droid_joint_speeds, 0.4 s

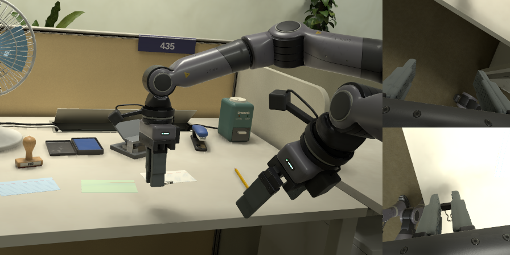R joints 97 62 -120 63 -69 71 -7, 473 -517 70, -1 11 -99, 3 -99 -11, 20. L joints 93 0 -97 89 -97 48 24, 404 -176 177, 15 -58 -80, -94 -33 7, 94. Torso joints 334. Camera 790 418 466, -37 -89 -27, -93 35 10

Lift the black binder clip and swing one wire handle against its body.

[0.18, 0.11, 0.18, 0.50, 0.39, 0.21, 0.13, 1.00, -0.21, -0.02, 0.01, -0.01, -0.38, -0.24, 0.89, 0.00, -0.001]
